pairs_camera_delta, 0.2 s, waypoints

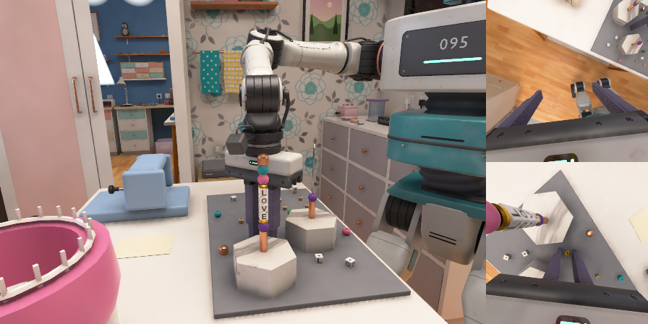R 36 143 543, 2 97 25, -80 -13 59, 25. L 402 -78 309, 2 97 25, -63 -18 76, 128. Base. Camera 1078, -2 -97 -25

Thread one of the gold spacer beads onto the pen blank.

R: position x=+0 y=+1 z=+0 rotation rx=-0.1 ry=+0.0 rz=+0.1 grip=-13 | base forward=+0 left=+0 turn_left=+0.0
